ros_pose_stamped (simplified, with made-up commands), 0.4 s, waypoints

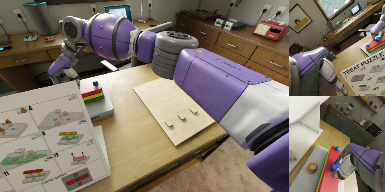R 629 59 124, 0 0 -100, 25 97 0, 18, tips 14 23 124, 15 67 125, 7 45 63, -10 44 55. L 453 398 347, 0 0 -100, -100 0 0, 96, tips 15 12 123, 21 -106 124, 4 -106 125, -13 -107 122. Base. Head -27 45. Camera 179 -37 440, 62 -32 -71, -46 -89 0
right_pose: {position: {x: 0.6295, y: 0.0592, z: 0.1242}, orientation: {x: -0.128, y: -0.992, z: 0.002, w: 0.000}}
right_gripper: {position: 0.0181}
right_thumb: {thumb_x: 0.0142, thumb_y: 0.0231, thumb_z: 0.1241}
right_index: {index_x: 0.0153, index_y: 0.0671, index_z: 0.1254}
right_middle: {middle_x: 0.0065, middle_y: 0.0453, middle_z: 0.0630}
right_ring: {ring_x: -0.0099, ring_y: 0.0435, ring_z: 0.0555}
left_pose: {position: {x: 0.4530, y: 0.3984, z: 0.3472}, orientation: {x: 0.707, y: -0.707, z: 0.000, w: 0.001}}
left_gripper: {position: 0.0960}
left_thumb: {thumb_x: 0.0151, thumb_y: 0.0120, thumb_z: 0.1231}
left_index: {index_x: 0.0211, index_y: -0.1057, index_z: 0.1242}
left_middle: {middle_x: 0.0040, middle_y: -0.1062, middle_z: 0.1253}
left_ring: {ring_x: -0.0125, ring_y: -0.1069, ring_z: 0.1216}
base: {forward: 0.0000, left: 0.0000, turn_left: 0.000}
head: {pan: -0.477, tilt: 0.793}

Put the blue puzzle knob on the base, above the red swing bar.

right_pose: {position: {x: 0.6300, y: 0.0575, z: 0.1219}, orientation: {x: -0.504, y: -0.864, z: 0.004, w: 0.000}}
right_gripper: {position: 0.0030}
right_thumb: {thumb_x: 0.0158, thumb_y: 0.0397, thumb_z: 0.1202}
right_index: {index_x: 0.0179, index_y: 0.0499, index_z: 0.1204}
right_middle: {middle_x: 0.0065, middle_y: 0.0454, middle_z: 0.0630}
right_ring: {ring_x: -0.0099, ring_y: 0.0436, ring_z: 0.0555}
left_pose: {position: {x: 0.4527, y: 0.3978, z: 0.3475}, orientation: {x: 0.707, y: -0.707, z: 0.000, w: 0.001}}
